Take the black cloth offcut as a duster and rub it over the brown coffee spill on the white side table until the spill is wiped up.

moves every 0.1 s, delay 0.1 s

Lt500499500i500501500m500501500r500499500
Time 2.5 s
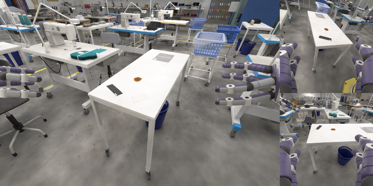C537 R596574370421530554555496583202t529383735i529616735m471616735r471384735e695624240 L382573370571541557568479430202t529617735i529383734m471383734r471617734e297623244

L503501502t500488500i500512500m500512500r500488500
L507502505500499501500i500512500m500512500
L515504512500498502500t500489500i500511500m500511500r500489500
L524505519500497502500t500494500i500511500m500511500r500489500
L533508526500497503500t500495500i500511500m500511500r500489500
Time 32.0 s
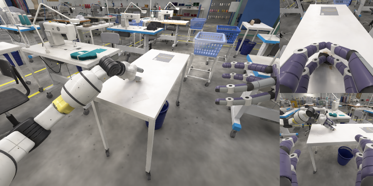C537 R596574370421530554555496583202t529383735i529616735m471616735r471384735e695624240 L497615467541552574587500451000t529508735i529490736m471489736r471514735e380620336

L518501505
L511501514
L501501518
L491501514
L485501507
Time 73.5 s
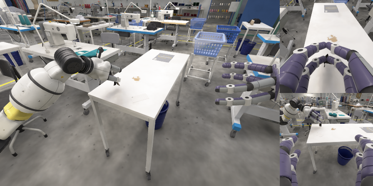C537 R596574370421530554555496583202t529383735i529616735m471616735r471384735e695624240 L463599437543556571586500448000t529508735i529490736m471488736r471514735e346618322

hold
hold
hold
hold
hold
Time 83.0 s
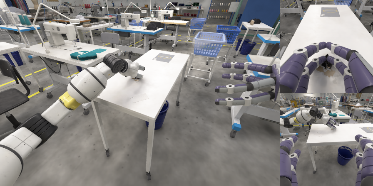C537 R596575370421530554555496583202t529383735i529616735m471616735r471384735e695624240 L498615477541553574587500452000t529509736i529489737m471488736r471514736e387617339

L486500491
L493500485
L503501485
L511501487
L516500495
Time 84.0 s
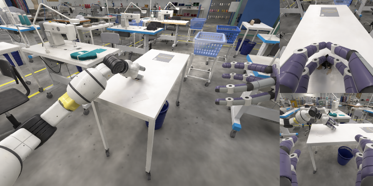C537 R596574370421530554555496583202t529383735i529616735m471616735r471384735e695624240 L500615475541553574587500452000t529509736i529489737m471488736r471514736e386618338

L487500503
L487500497
L492500496
hold
hold
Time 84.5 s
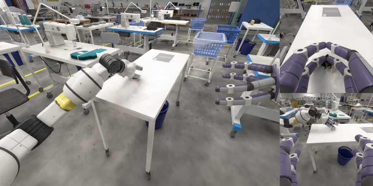C537 R596574370421530554555496583202t529383735i529616735m471616735r471384735e695624240 L494615475541553574587500452000t529509736i529489737m471488736r471514736e383618337

hold
hold
hold
L500494500
L499486498
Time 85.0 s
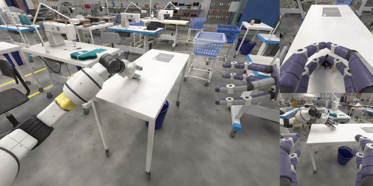C537 R596574370421530554555496583202t529383735i529616735m471616735r471384735e695624240 L495615475541553574587500452000t529509736i529489737m471488736r471514736e383618337

L495471493500501500500
L489460487
L480460478
L474471469498501501500e473493494
L468483465e468500489
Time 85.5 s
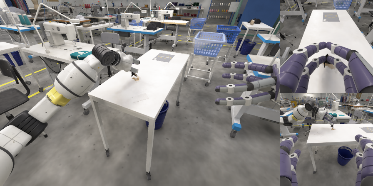C537 R596574370421530554555496583202t529383735i529616735m471616735r471384735e695624240 L489599468541552574587500451000t529509736i529489737m471488736r471514736e377613338

L467492463498502501500e464504485
L466500461
L466504461
L466507461497501501500
L467508463
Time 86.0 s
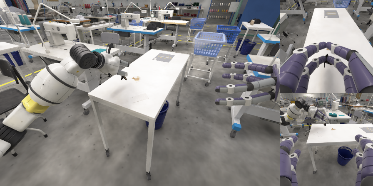C537 R596574370421529554555496583202t529383735i529616735m471616735r471384735e695624240 L471596448542553574587501450000t529509736i529489737m471488736r471514736e358616330

L476508473497502501500
L485506484
L493504493
hold
L500501500
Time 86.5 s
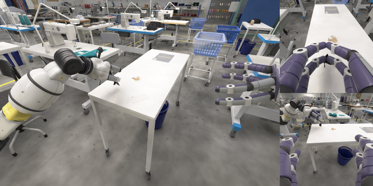C537 R596574370421530554555496583202t529383735i529616735m471616735r471384735e695624240 L462599437543555572586500449000t529509736i529489737m471488736r471514736e345618321

hold
hold
hold
hold
hold
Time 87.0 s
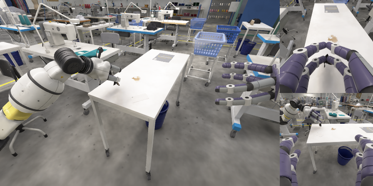C537 R596574370421530554555496583202t529383735i529616735m471616735r471384735e695624240 L462599437543556571586500449000t529509736i529489737m471488736r471514736e345617321

hold
hold
hold
hold
hold
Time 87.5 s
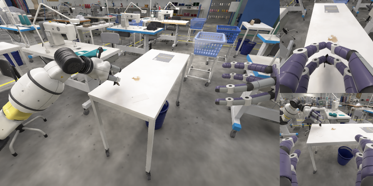C537 R596574370421530554555496583202t529383735i529616735m471616735r471384735e695624240 L462599437543556571586500449000t529509736i529489737m471488736r471514736e345617321

hold
hold
hold
hold
hold
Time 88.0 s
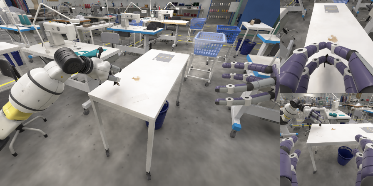C537 R596574370421530554555496583202t529383735i529616735m471616735r471384735e695624240 L462599437543556571586500449000t529509736i529489737m471488736r471514736e345617321

hold
hold
hold
hold
hold
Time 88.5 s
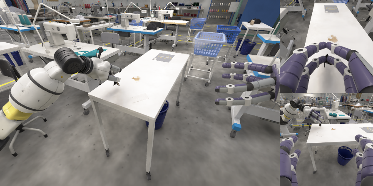C537 R596574370421530554555496583202t529383735i529616735m471616735r471384735e695624240 L462599437543556571586500449000t529509736i529489737m471488736r471514736e345617321

hold
hold
L497503497
L494507493
L490516489
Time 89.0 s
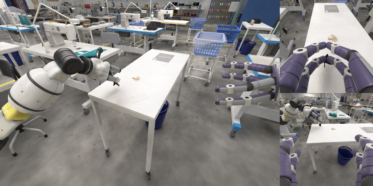C537 R596574370421530554555496583202t529383735i529616735m471616735r471384735e695624240 L461600436543556571586500449000t529509736i529489737m471488736r471514736e344617321

L489524486499500500500e486514482
L490528488
L494527493
L498520497
L499512499
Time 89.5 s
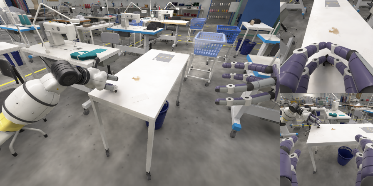C537 R596574370421530554555496583202t529383735i529616735m471616735r471384735e695624240 L457612431543556571586500449000t529509736i529489737m471488736r471514736e338623313

L499505500
hold
hold
hold
hold
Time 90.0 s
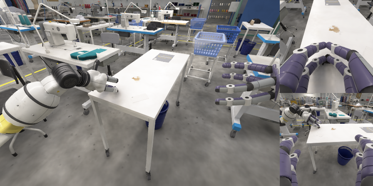C537 R596574370421530554555496583202t529383735i529616735m471616735r471384735e695624240 L457614431543556571586500449000t529509736i529489737m471488736r471514736e337624311

hold
Lt500489495i500518492m500516493r500485493
Lt500499497i500506495m500505496r500494496
Lt500512498i500491497m500491498r500507498
Lt500516499i500483498m500484499r500514499
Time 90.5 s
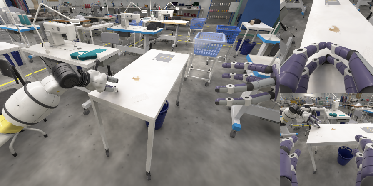C537 R596574370421530554555496583202t529383735i529616735m471616735r471384735e695624240 L457614431543556571586500449000t529510735i529489736m471488735r471514735e337624312

Lt500516500m500483500r500516500
Lm500489501r500510501
Lm500496501
hold
L500498500t500510500i500490500m500491500r500509500
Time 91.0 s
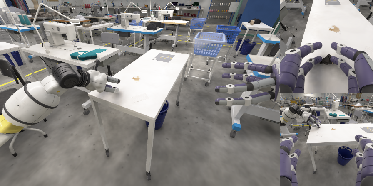C537 R596574370421530554555496583202t529383735i529616735m471616735r471384735e695624240 L457614431543556571586500449030t529528734i529473734m471471735r471528734e337624311

L500493500t500522500i500478500m500479500r500521500
L499486498t500528500i500471500m500472499r500528500
L498475496t500521500m500478500r500522500
L496465493
L493460488
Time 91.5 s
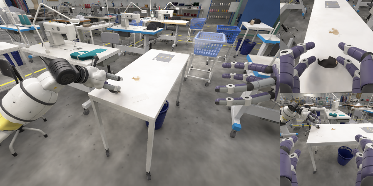C537 R596574370421530554555496583202t529383735i529616735m471616735r471384735e695624240 L456607430543556571586500449086t529556734i529445734m471445734r471555734e337622313

L491457484
L489458480499501501500
L487462479e493480504
L488470480
L491480484498500500500
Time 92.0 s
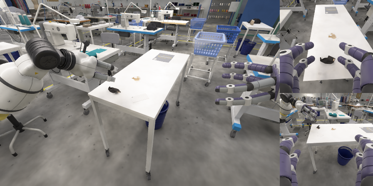C537 R596574370421530554555495583202t529383735i529616735m471616735r471384735e695624240 L450586421542556571586501448090t529558734i529443734m471442735r471557734e333611316

L494487489
L496493494
hold
hold
hold
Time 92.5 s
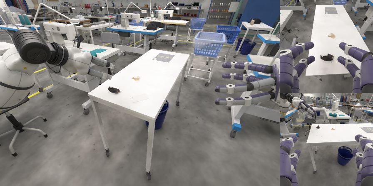C537 R596574370421530554555496583202t529383735i529616735m471616735r471384735e695624240 L448581416542557570586500448090t529558734i529443734m471442735r471557734e331607316

hold
hold
hold
hold
hold
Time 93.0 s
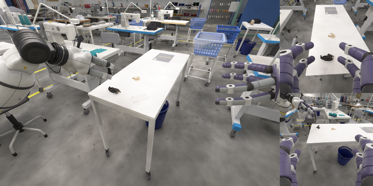C537 R596574370421530554555496583202t529383735i529616735m471616735r471384735e695624240 L448581416542557570586500448090t529558734i529443734m471442735r471557734e331607316

hold
hold
hold
hold
hold
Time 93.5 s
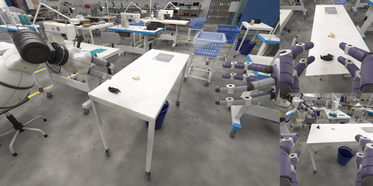C537 R596574370421530554555496583202t529383735i529616735m471616735r471384735e695624240 L448581416542557570586500448090t529558734i529443734m471442735r471557734e331607316

hold
hold
hold
hold
hold
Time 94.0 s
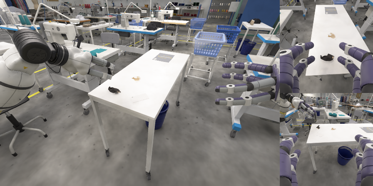C537 R596574370421530554555496583202t529383735i529616735m471616735r471384735e695624240 L448581416542558570586500448090t529558734i529443734m471442735r471557734e331607316

done
